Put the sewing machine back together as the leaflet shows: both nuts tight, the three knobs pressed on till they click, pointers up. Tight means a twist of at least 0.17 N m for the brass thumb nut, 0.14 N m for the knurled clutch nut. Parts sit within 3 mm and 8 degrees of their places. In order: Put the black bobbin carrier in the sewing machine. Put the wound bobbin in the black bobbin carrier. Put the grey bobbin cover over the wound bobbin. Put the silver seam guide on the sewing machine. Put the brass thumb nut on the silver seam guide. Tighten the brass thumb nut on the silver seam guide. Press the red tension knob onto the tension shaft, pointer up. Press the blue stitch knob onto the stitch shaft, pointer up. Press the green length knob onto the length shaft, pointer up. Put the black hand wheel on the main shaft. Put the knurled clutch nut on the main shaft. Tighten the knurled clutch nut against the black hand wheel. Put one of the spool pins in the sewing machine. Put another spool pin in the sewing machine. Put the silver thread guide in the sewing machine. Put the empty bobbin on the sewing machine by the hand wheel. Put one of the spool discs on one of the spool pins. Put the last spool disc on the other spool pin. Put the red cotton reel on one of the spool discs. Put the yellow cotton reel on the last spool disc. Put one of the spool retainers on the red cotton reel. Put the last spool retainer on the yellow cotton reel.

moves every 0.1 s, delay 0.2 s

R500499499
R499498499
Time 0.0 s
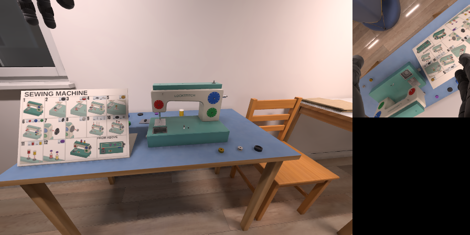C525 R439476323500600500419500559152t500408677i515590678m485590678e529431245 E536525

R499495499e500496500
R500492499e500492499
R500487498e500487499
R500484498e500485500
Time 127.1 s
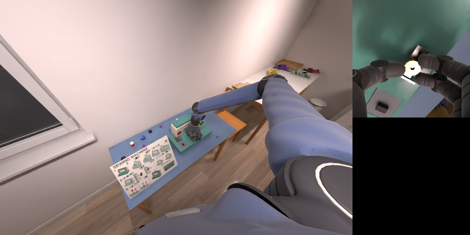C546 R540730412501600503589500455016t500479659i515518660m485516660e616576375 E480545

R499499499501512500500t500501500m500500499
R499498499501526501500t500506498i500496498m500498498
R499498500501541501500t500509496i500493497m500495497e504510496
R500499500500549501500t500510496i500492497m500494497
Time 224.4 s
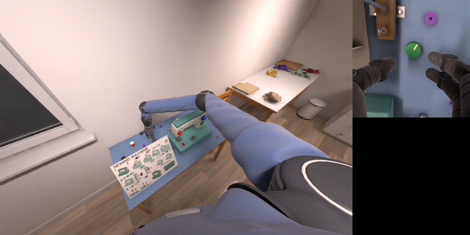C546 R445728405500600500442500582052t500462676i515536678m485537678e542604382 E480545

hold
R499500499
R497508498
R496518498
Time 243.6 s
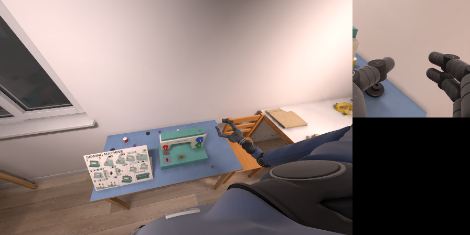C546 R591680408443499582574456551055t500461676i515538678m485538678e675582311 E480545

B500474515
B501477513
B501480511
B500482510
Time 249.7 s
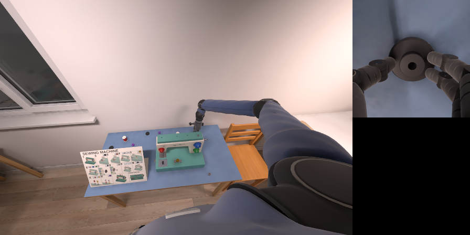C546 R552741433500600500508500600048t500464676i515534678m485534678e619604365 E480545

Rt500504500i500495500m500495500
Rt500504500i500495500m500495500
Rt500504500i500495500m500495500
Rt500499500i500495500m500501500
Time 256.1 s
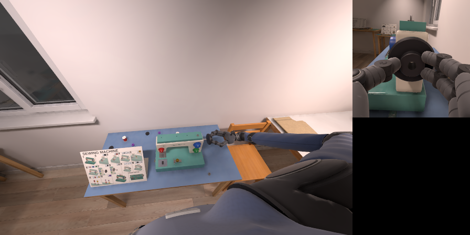C546 R574701388400500491491500600033t500471676i515526678m485527678e669605311 E480545

R495498498
R495498498
R495498499
R495498499
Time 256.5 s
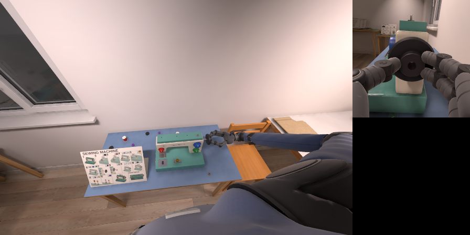C546 R572701388400500491491500600033t500471676i515526678m485527678e669605311 E480545

R496498498
R496498498
hold
hold
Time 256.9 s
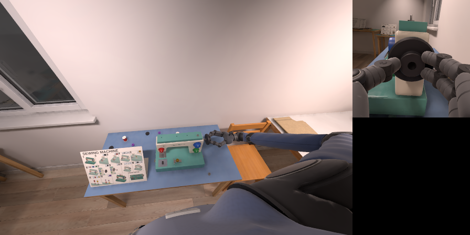C546 R571701388400500491491500600033t500471676i515526678m485527678e668605311 E480545

hold
R494498498
R489498497
R486498497
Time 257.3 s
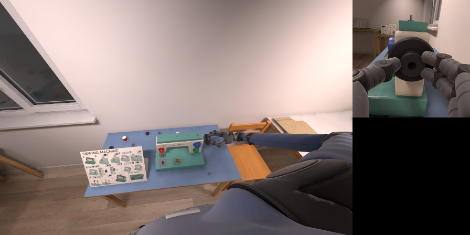C546 R570701387400500491491500600033t500471676i515526678m485527678e668605311 E480545

R487498498
R487498498
R489498497
hold
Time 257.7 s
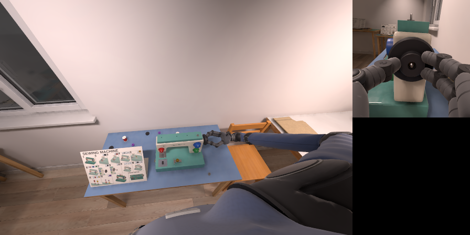C546 R564701387400500491491500600033t500471676i515526678m485527678e668606312 E480545

R497498499
hold
hold
R498498499t500517494i500487496m500486496
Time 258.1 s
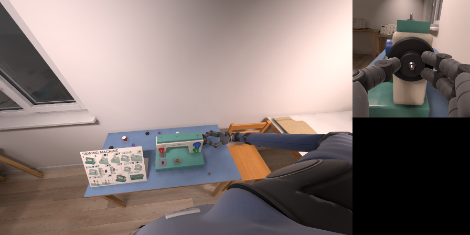C546 R563701387400500491491500600034t500471676i515526678m485527678e667606312 E480545

R499498499t500506499i500495499m500495499
Rt500499500i500501500m500501500
Rt500498500i500502500m500502500
Rt500497500i500503500m500503500
Rt500497500i500504500m500504500
R502499499t500491500i500510500m500510500
R506499499t500493500m500508500
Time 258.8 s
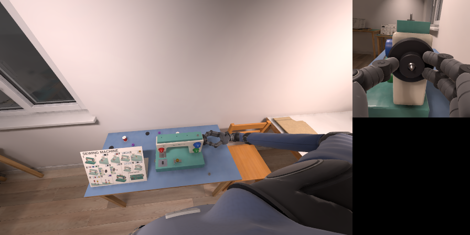C546 R563701387400500491491500600041t500467676i515529678m485531678e667606312 E480545

R507499499
R508498499
R515498500
R522498501
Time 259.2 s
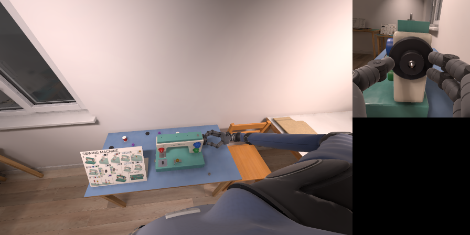C546 R566701387400500491491500600056t500460676i515538678m485539678e668606312 E480545

R526499502
R526499501
R516499500
hold
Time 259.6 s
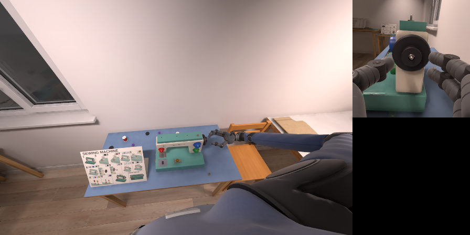C546 R577701388400500491491500600056t500460676i515538678m485539678e669604310 E480545

hold
hold
hold
hold
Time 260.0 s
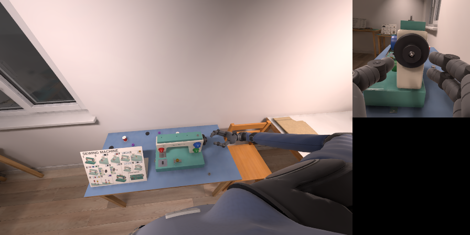C546 R578701388400500491491500600056t500460676i515538678m485539678e669605310 E480545

R499497498
hold
hold
hold
R505495504500500499500t500504500i500495500m500495500
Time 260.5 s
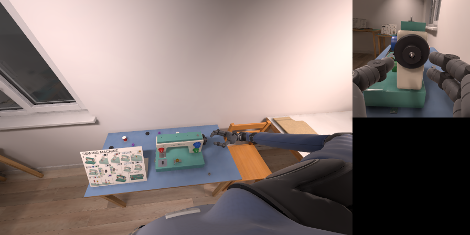C546 R578701388400500491491500600056t500460676i515538678m485539678e669604310 E480545

R509489510500500498500
R505479520501499495500t500504500m500495500
R495472529502499493500t500504500i500496500m500495500
R484465536503500490500t500502500i500499500m500498500
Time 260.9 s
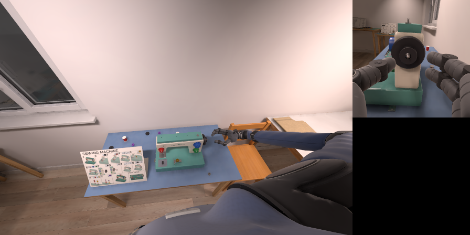C546 R580697393401503490490500600048t500464676i515534678m485534678e670600312 E480545

R475464537502500488500i500499500e498478518
R466463538503500485500t500504499i500497499m500496499e495486517
R457466535504499483500t500511497i500491498m500491498e490495519
R452472530505499481500t500500501i500500501m500499500e487499524
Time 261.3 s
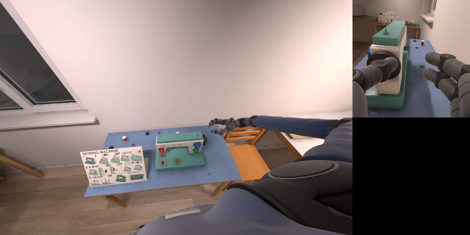C546 R570683409402519491491498600043t500466676i515532678m485532678e669590319 E480545

R449481522504498479500t500498501i500502501
R446489516504498477500
R438495512505498475500
R434502508506498472500
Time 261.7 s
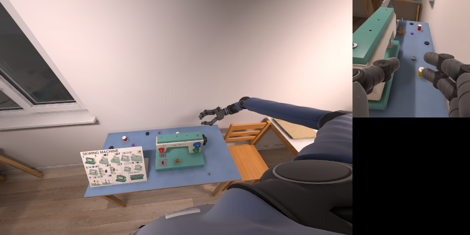C546 R549676420412547491488496599040t500468676i515531678m485530678e663590329 E480545

R432508505506498469500
R436512503506497469500e445511554
R444516501505497472500
R451519501505497473500
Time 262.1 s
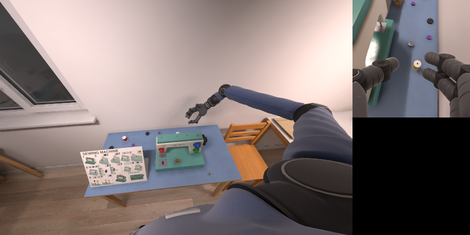C546 R522681423439579494482494598040t500468676i515531678m485530678e645595349 E480545

R455524498504497475500
R456530495504498477500
R456538493503498479500e426506538
R455545490502498482500e424493538
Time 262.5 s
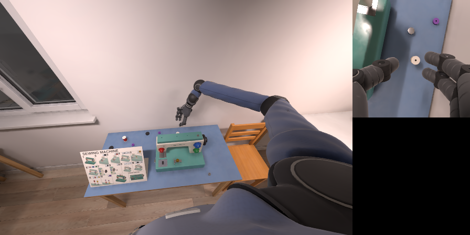C546 R504692424471596497476496597040t500468676i515531678m485530678e618600367 E480545

R457550489502499484500e424485535
R461553488502499487500e428497524
R465551488502500490500e438515511
R472548488501500494500e451524502
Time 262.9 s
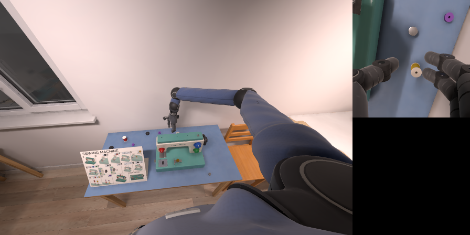C546 R487713420493600499473500596040t500468676i515531678m485530678e587596381 E480545

R480541490501500497500
R488531493
R493520495
R497509496
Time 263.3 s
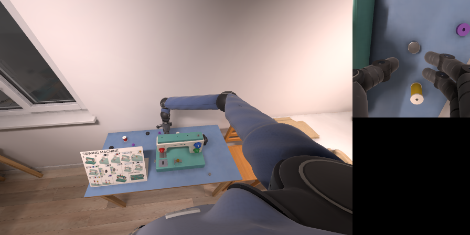C546 R478731417500600499472501596040t500468676i515531678m485530678e571605381 E480545

hold
hold
hold
R497511501
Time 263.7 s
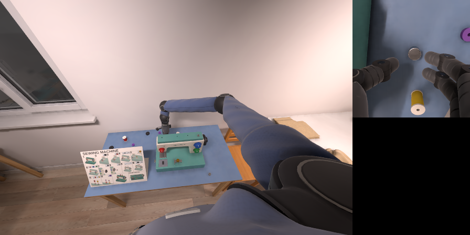C546 R477733417500600500472500596040t500468676i515531678m485530678e570607381 E480545

R496524503
R497527501500500499500
R498523500
R499516499e493507497
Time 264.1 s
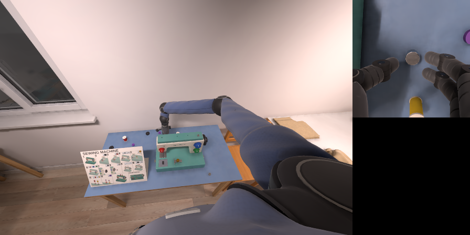C546 R476742418500600499472501596040t500468676i515531678m485530678e566611379 E480545

R500509498
R500503498
hold
Rm500501501
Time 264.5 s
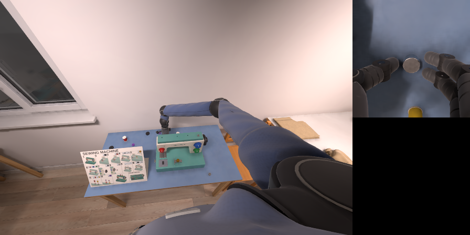C546 R476746418500600500473500596040t500468676i515531677m485530678e564613379 E480545

hold
Rt500503501i500497501m500497501
R500500497t500504501i500496501m500496501
R501499497m500496500
Rt500506500i500494500m500494500
Rt500506500i500494500m500494500
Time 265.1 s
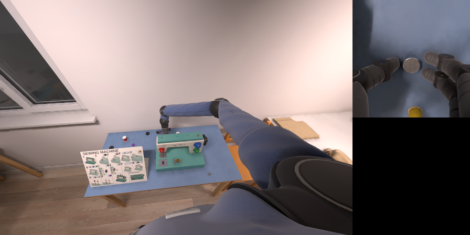C546 R476746418500600500472500596036t500470677i515529678m485529678e565613379 E480545

Rt500506500i500494500m500495500
Rt500506500i500494500m500494500
Rt500506500i500494500m500494500
Rt500501500i500499500m500498500
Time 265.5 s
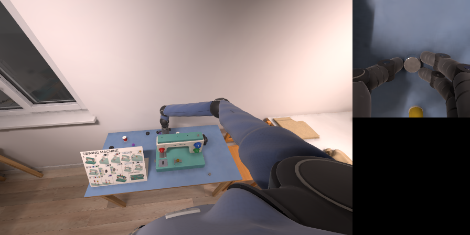C546 R476746418500600500472500596024t500476677i515523678m485522678e565613379 E480545

Rt500504498i500497499m500498499
Rt500507497i500495498m500496498
Rt500510496i500494497m500494497
Ri500494498
R500498498i500494498m500494498
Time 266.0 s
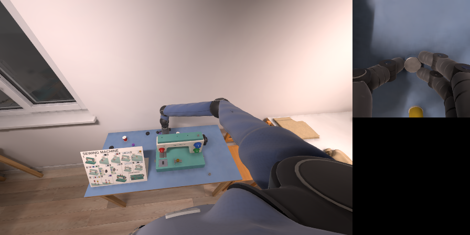C546 R476746418500600500472500596020t500478677i515521678m485520678e565613379 E480545

R500497498
R499494498
R499492499
R499490499
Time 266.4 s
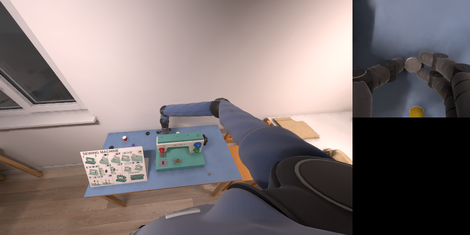C546 R477746417500600500472500596020t500478676i515521678m485520678e565613379 E480545

R500489499
R500488499
R500489499
R500493499
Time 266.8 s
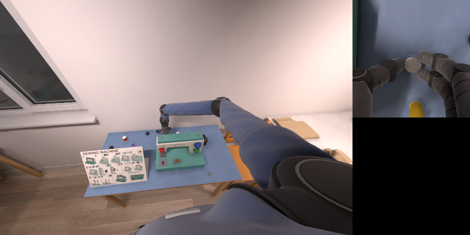C546 R476742417500600500472500596020t500478676i515521678m485520678e567611379 E480545

hold
hold
R501487499500498500500
R503474499500495501500
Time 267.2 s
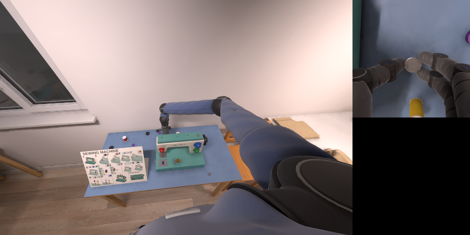C546 R477740417500600500472500596020t500478676i515521678m485520678e567610380 E480545

R509461501500489503500e523477506
R515453501500482505500e533470506
R523444504500474507500e544465504
R529441504501467508500e552463500
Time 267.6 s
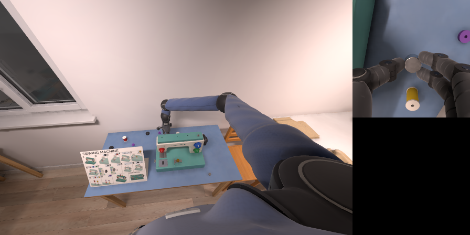C546 R480726418496600500457498590020t500478676i515521678m485520678e578601382 E480545

R534443506502462509500e557462495
R536447507503459510500
R538454509505458511500
R538461510507459512500
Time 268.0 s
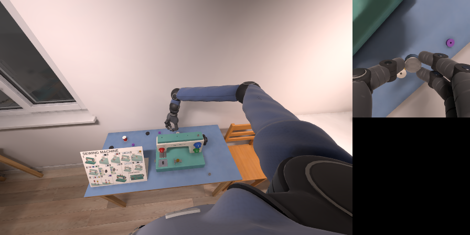C546 R493702421483599499418487555020t500478676i515521678m485520678e601585380 E480545

R538468510508460512500
R537473510510461512500e544480480
R536479510511462512500
R537481511513462512500
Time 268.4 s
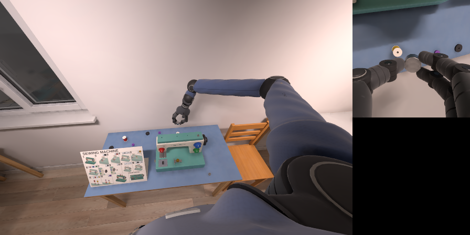C546 R509688425468595497405468498020t500478676i515521678m485520678e623575371 E480545

R537485510514463513500
R536487510516465513500
R536490510518465513500e527492480
R535492510519466513500e522492483
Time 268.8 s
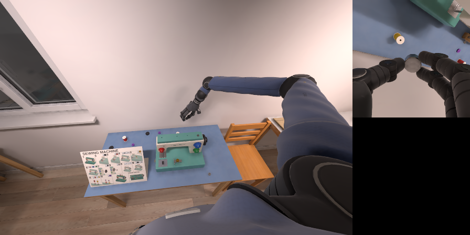C546 R524681430454588495429459442020t500478676i515521678m485520678e638570362 E480545

R534493509520467513500
R535495508522467514500
R535497507524467515500
R534499506526468515500
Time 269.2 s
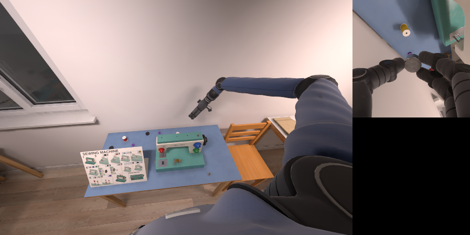C546 R539679435440580493476474407020t500478676i515521678m485520678e647567354 E480545

R533500505527470515500
R532500504528471516500
R530501502530473516500
R529503500531474517500
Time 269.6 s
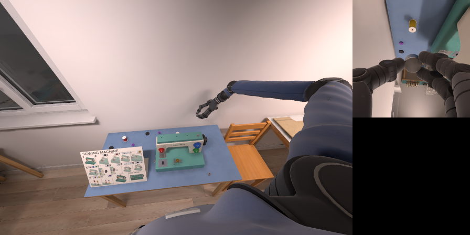C546 R553679437427567491523513404020t500478676i515521678m485520678e652568349 E480545

R528504497532476517500e504506495
R526505494533478517500
R525507490534480518500
R525509486534481519500
